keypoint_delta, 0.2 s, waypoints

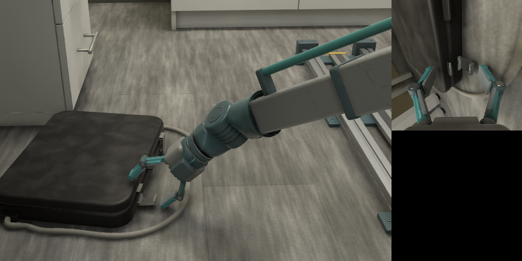R -98 642 940, -70 71 10, 70 71 -11, 78. Camera 689, 0 47 88, 100 0 0

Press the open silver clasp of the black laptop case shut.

R470478504514529498530511496
